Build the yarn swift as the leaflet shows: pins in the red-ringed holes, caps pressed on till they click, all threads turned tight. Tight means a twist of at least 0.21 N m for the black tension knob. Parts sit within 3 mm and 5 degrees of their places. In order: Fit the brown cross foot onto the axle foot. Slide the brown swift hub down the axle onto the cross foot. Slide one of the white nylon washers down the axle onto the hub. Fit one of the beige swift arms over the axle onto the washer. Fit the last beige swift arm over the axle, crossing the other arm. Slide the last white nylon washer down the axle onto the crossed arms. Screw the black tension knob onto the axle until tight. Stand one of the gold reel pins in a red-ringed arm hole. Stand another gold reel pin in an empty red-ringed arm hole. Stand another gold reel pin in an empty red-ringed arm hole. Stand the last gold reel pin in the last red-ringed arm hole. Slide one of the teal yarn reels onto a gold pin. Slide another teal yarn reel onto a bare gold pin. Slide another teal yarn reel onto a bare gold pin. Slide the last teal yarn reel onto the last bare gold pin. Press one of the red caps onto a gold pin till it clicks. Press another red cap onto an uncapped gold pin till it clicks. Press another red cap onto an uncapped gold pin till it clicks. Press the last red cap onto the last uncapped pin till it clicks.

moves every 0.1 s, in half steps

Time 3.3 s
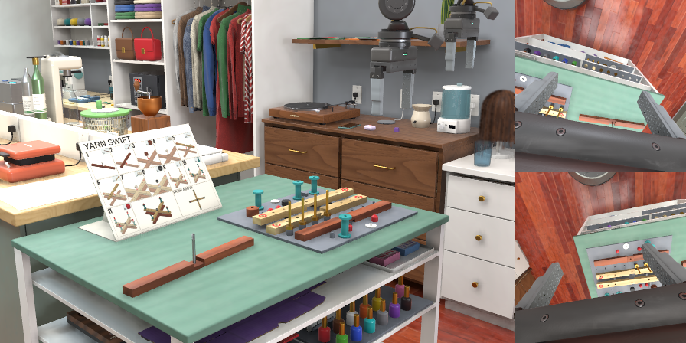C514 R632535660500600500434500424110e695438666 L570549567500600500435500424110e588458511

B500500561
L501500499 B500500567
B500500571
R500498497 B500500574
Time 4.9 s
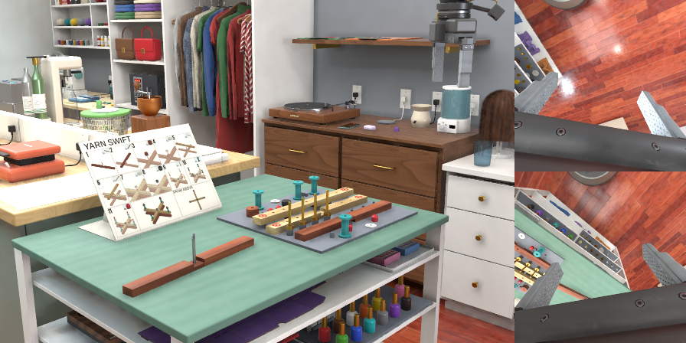C514 R599535568500600500516500401110e634438621 L631549461500600500517500401110e687458440

L499500504 B500500544
R500500503 B500500534
B500500526
L497498503 B500500519
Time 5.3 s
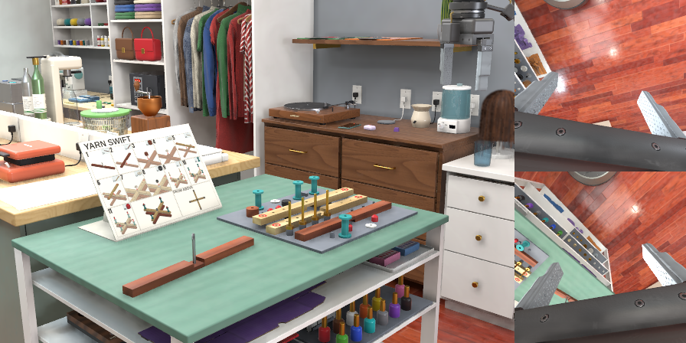C514 R601535555500600500527500404110e630438612 L645549453500600500527500404110e702458438

R499500504 B500500510
R499500504 B502500503
L499500501 B508500500
B517500499
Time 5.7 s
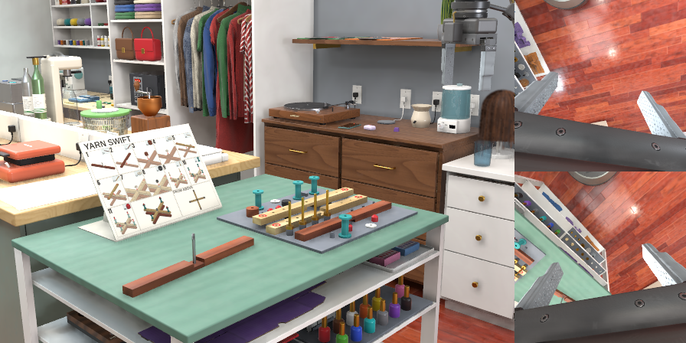C514 R601535554500600500529500404110e628438610 L647549452500600500529500404110e703458437

L493502499 B526500499
B534500500
B541500500
B548500500
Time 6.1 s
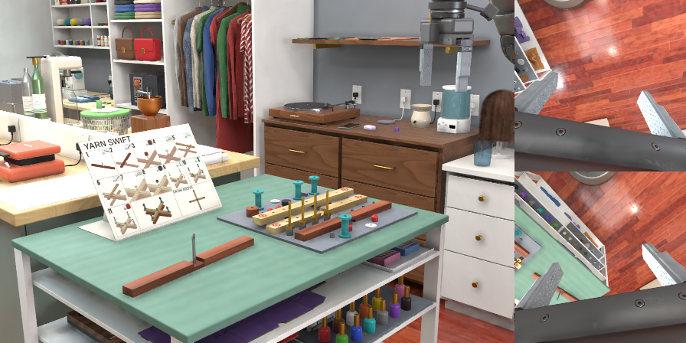C514 R587535549500600500529500404110e615438606 L632549447500600500529500404110e689458433

B554500500
B560500500
B564500500
B567500500
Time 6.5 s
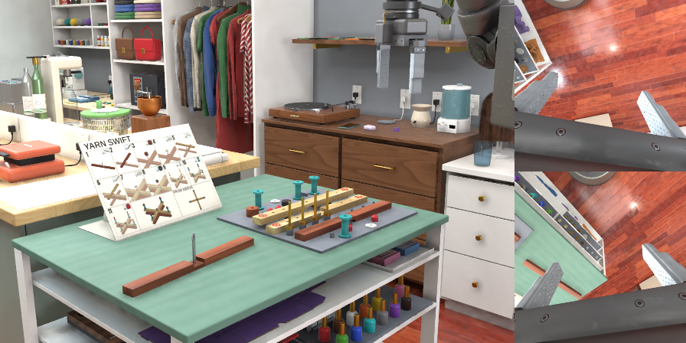C514 R563535542500600500529500404110e590438598 L608549440500600500529500404110e665458425

B568500500
B570500500
B568500501
B566500501
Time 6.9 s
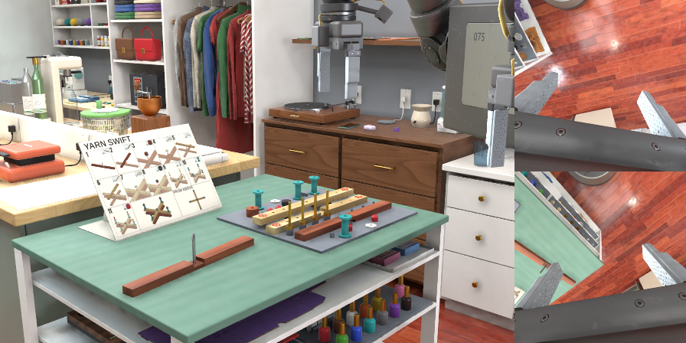C514 R533536533500600500529500404110e561438589 L578549431500600500529500404110e636458417

B564500500
B559500500
B555500500
B549500500
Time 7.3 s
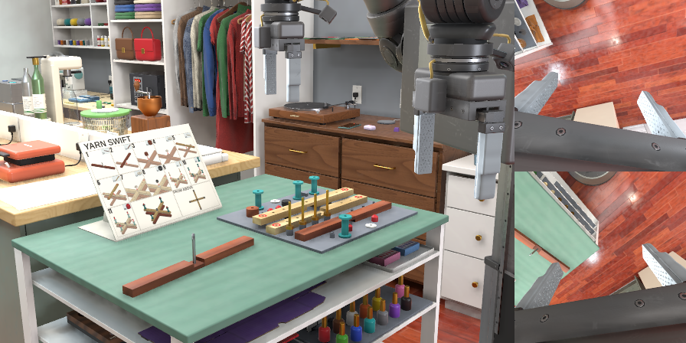C514 R507536525500600500529500404110e536438581 L553549423500600500529500404110e611458409

B541500500
B534500501
B525500501
B517500500
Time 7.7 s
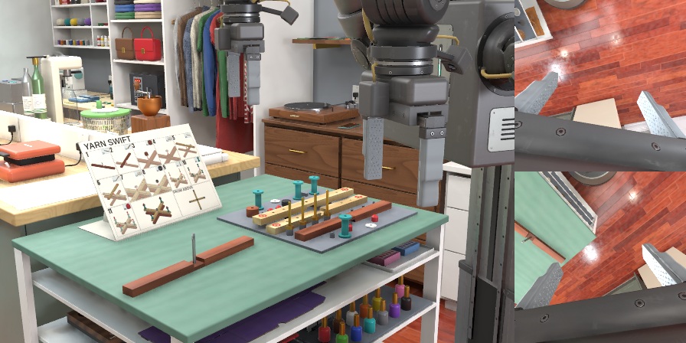C514 R492536520500600500529500404110e521438577 L538549418500600500530500404110e596458404

B508500500
hold
hold
R497504511
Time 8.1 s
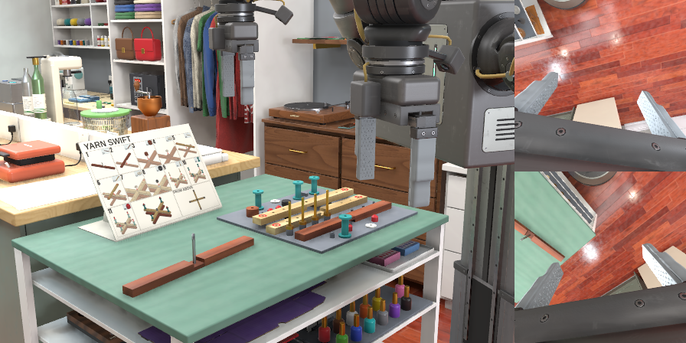C514 R491535520500600500529500404110e519438576 L537549418500600500530500404110e594458404

R486514520500502500500
R475524534500504500500
R468530547500506500500e462516535
R469532554500510500500e456518541
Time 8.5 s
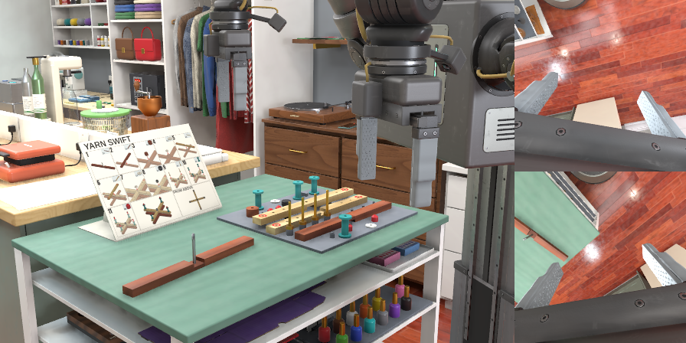C514 R487539526500600500527500404110e515440580 L537549418500600500530500404110e594458404

R471532555500514500500e453522544
R473530555500516500500e455522545
R475534557500518500500e451530553
R471540567500524500500e441542568
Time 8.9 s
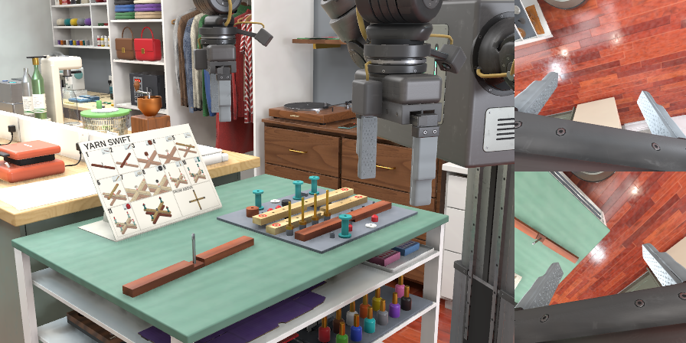C514 R481546537500600500517500401110e505445590 L537549418500600500530500404110e594458404

R468546581500532500500e437552581
R466552593500536500500e437560592
R469554602500536500500e442568598
R476554603501536501500e452572602
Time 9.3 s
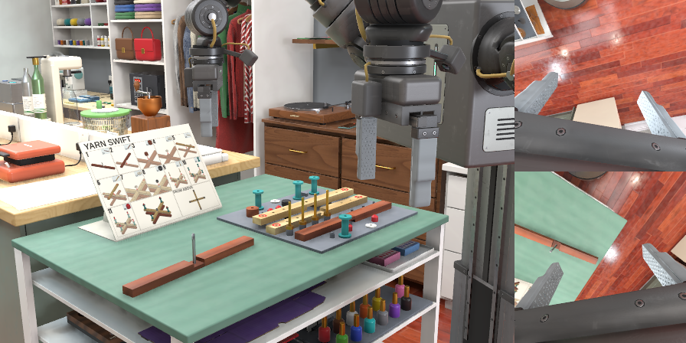C514 R476555552500600499496499400110e493456609 L537549418500600500530500404110e594458404

R482552603501538501500e465572603
R486552602501538501500e475574602
R489552602500536500500e485578606
R495552602501536499500e495574602
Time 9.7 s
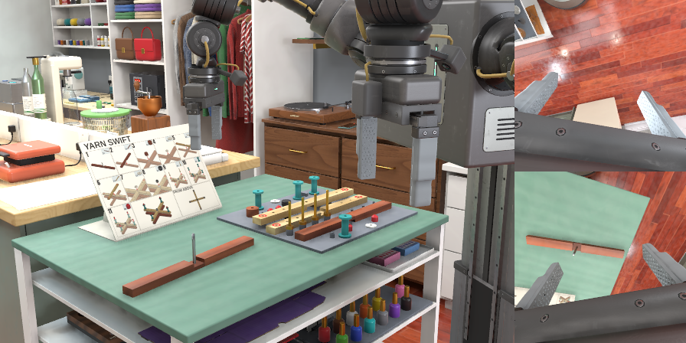C514 R472567575500600500468500405110e487472630 L537549418500600500530500404110e594458404

R499554603500536500500
R505554603501538501500
R509556605501538501460
R515554602500536500460
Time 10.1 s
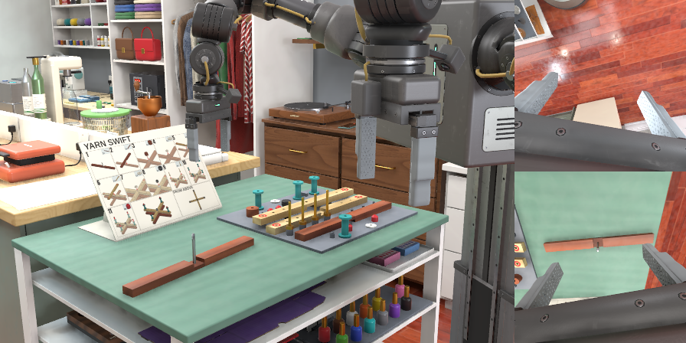C514 R472578596500600500444500417106e490484649 L537549418500600500530500404110e594458404

R520556599500536500460
R524556597500536500460e547566586
R527554597501536499468e554566585
R533554600501538499500e563560579
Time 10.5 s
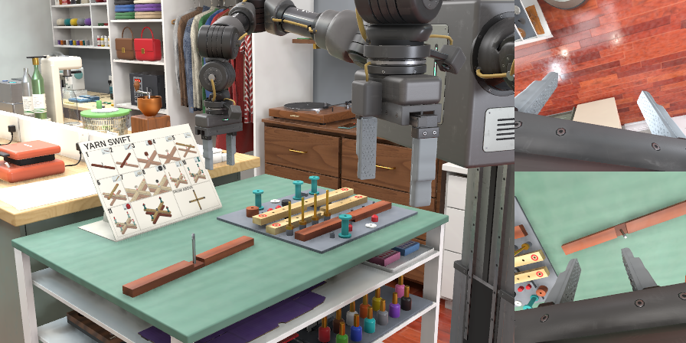C514 R477589616500600499425500434050e500497668 L537549418500600500530500404110e594458404

R537552599501538501500e574558579
R543548596501538501500e582568576
R548544593500536500500e592570572
R554540596500536500500e603568566
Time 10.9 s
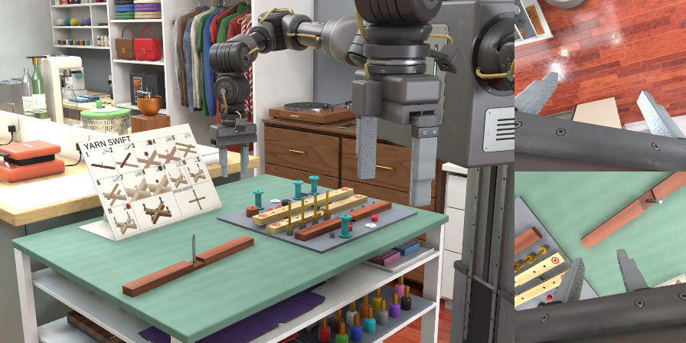C514 R485599636500600500410500456045e517510683 L537549418500600500530500404110e594458404

R558536595500536500500
R565530593503538500500e613554550
R571524590503538500500e619536542
R575520586500536500500e617514532
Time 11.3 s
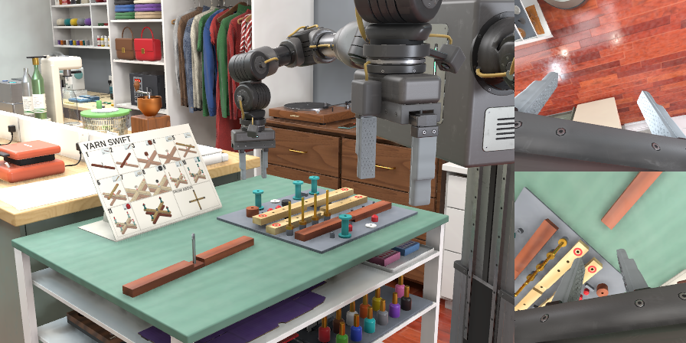C514 R498606655500600500402500481045e540521694 L537549418500600500530500404110e594458404

R580516585500536500500e619494525
R584514580503538500500e615476518
R587512575503538500500e608458508 Le500496500
R594510570500536500500e607454502 Le501498501
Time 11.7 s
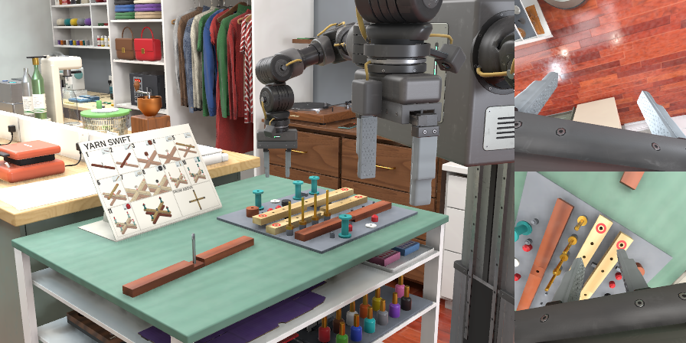C514 R515609671500600500400500507045e564517697 L537549418500600500530500404110e594458404

R595510566500536500500e609466495
R599510559500536500500e613482488
R603514552500538500500e612492481
R605516545500538500500e609494476
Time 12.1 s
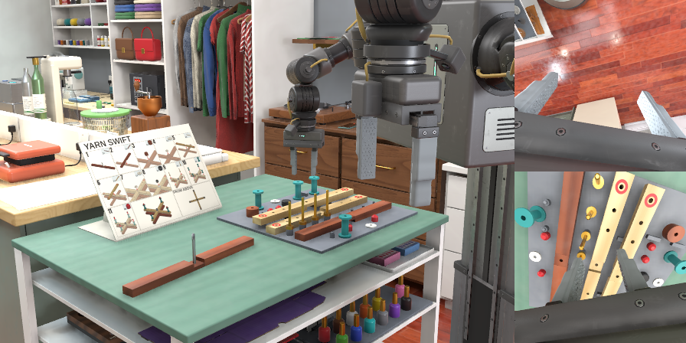C514 R535611683500600500405500532045e586512695 L537549418500600500530500404110e594458404

R608520539500538500500e603498470
R603528532500536500500e595506467
R598540524500534500500e579506469
R578544515500528500500e545494480
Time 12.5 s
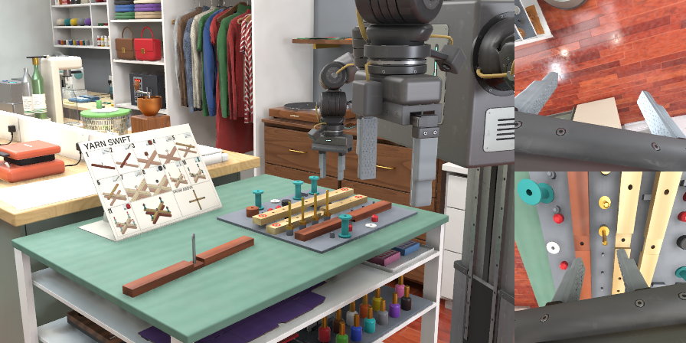C514 R553616690500600500415500553045e606512689 L537549418500600500530500404110e594458404

R555544510501522499500e516488493
R540546508501518499500e504498499
R535550504500516500500
R528548503501512501500
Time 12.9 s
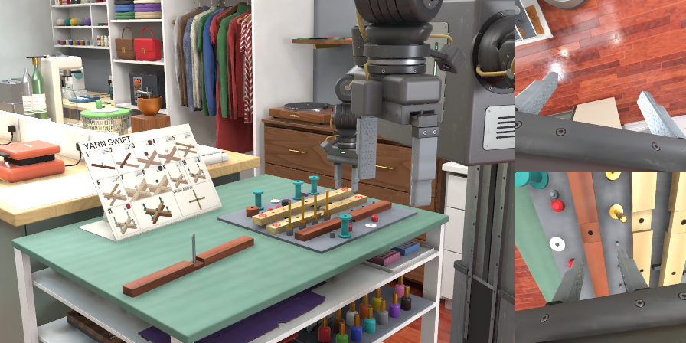C514 R565625692501600500424500565045e608513688 L537549418500600500530500404110e594457404

R527546501501510501500
R521546501500508500500
R518548501500506500500
R511542500
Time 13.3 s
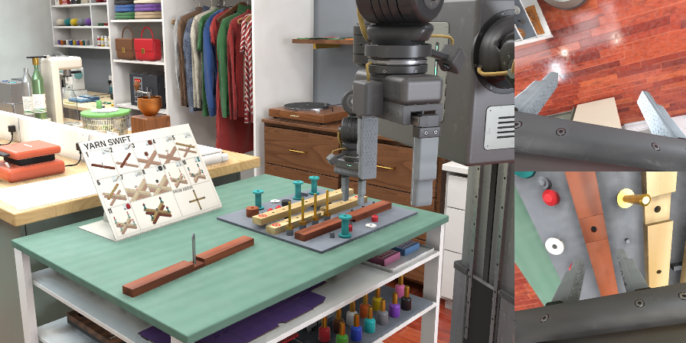C514 R570637692500600500429500571045e610520686 L537549418500600500530500404110e594457404

R508532500500502500500
R503518500
R500510500
hold
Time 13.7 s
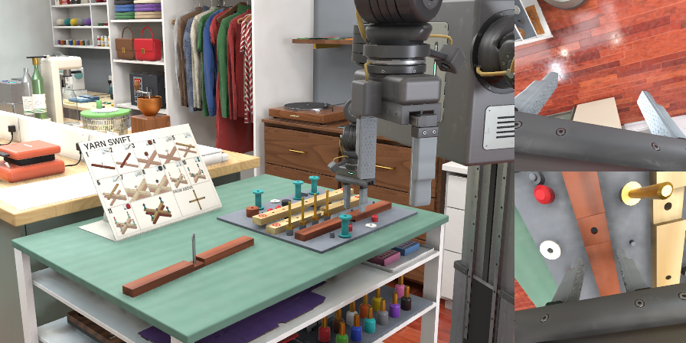C514 R571641692500600500430500571045e610524686 L537549418500600500530500404110e594457404

hold
hold
hold
R499506499500502500508
R497512497
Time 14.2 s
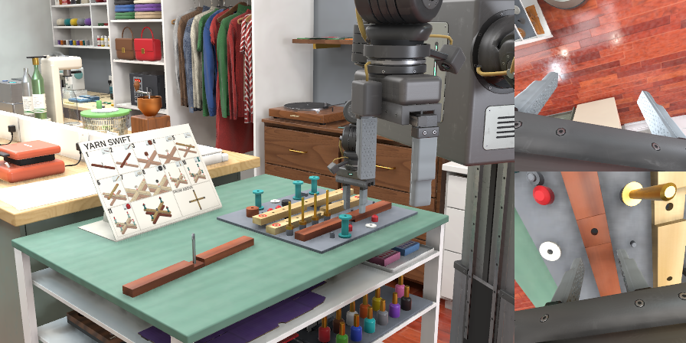C514 R571642692500600500430500572052e610524686 L537549418500600500530500404110e594457404

R494520497e499524499
R494526497
R499526499
R500518500
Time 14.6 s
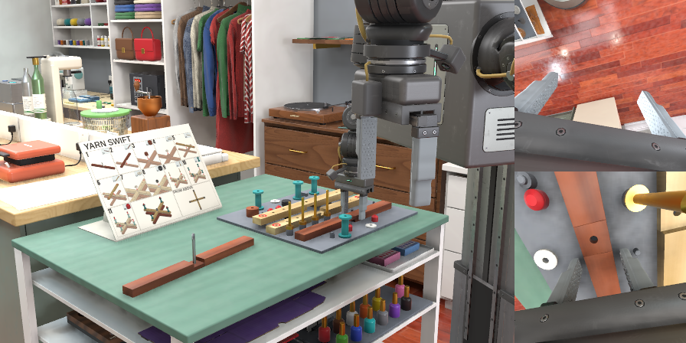C514 R570647691500600500430500572053e610529686 L537549418500600500530500404110e594458404

hold
hold
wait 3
R500500500500500500460
R500500500500500500460
